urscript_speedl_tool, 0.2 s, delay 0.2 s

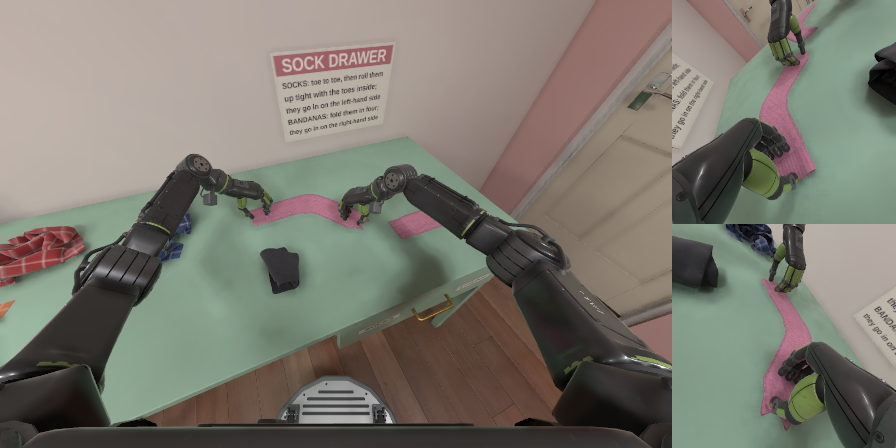R 53 528 492, -3 100 2, -87 -4 49, 32, tips 15 23 124, 21 71 125, 4 70 125, -13 71 121, -28 73 109. L -253 525 516, 3 100 2, -91 3 -42, 32, tips 15 -23 124, 21 -70 125, 4 -70 125, -12 -71 122, -28 -73 109. Base. Head 0 48. Camera 728, 0 75 67, 100 0 0

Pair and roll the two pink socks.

speedl(in_tool([0.003, -0.005, 0.013, 0.00, 0.00, 0.00]), a=5) # right
rq_move(180) # right
set_thumb([-0.001, 0.022, -0.002]) # right
set_index([0.000, -0.014, -0.001]) # right
set_middle([0.000, 0.000, 0.000]) # right
set_ring([0.000, -0.034, 0.000]) # right
set_little([0.000, -0.031, 0.000]) # right
speedl(in_tool([0.000, -0.002, 0.013, 0.00, 0.00, 0.00]), a=5) # left
rq_move(171) # left
set_thumb([0.000, 0.000, 0.000]) # left
set_index([0.000, 0.000, 0.000]) # left
set_middle([0.000, 0.000, 0.000]) # left
set_ring([0.000, 0.000, 0.000]) # left
set_little([0.000, 0.000, 0.000]) # left
set_base([0.000, 0.000, 0.00])
set_head([0.00, 0.00])
